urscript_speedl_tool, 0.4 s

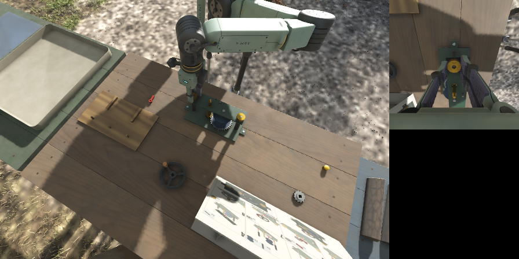R -19 560 397, 0 100 0, 48 0 88, 27. Base. Camera 1496, -2 91 41, 100 2 0

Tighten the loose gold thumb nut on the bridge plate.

speedl(in_tool([0.000, 0.000, 0.000, 0.00, -0.01, 2.20]), a=5)
rq_move(255)
set_base([0.000, 0.000, 0.000])
